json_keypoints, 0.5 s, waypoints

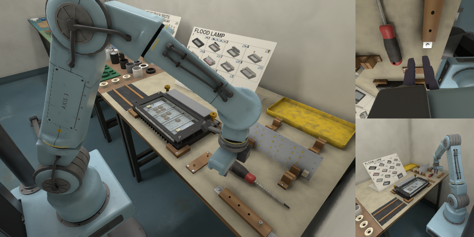R 408 -291 69, 0 -1 -100, -98 -20 0, 15. Base. Camera 99 -479 499, 48 63 -61, 78 -63 -3
{"arm": {"points": [408.3, -290.6, 188.7, 425.5, -287.8, 68.7, 391.4, -294.7, 68.7]}, "base": [0.0, 0.0, 0.000]}

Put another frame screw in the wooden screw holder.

{"arm": {"points": [449.1, -107.0, 208.7, 466.1, -103.9, 88.7, 432.0, -110.8, 88.8]}, "base": [0.0, 0.2, 0.000]}
